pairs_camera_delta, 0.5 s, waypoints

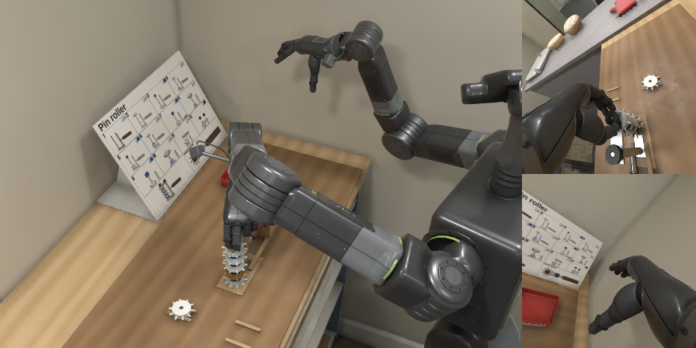R 89 -256 1509, -31 55 78, -72 -67 19, 96, tips 15 -12 123, 21 106 124, 4 106 125, -13 107 122, -28 104 102. L -58 140 1304, -1 77 64, 5 -64 77, 20, tips 15 -29 124, 24 -65 125, 6 -64 125, -10 -42 56, -22 -42 51. Base. Camera 1100, 1 -77 -64

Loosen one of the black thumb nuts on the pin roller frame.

R: position x=+0 y=+0 z=+0 rotation rx=+0.1 ry=+0.0 rz=-0.1 thumb thumb_x=+0 thumb_y=+0 thumb_z=+0 index index_x=+0 index_y=+0 index_z=+0 ring ring_x=+0 ring_y=+0 ring_z=+0 | L: position x=+0 y=+0 z=-1 rotation rx=-0.3 ry=+12.0 rz=+9.9 grip=+7 thumb thumb_x=+0 thumb_y=+4 thumb_z=+0 index index_x=+0 index_y=-3 index_z=+0 middle middle_x=+0 middle_y=-3 middle_z=+0 ring ring_x=+0 ring_y=+0 ring_z=+0 little little_x=+1 little_y=+0 little_z=+1 | base forward=+0 left=+0 turn_left=+0.0
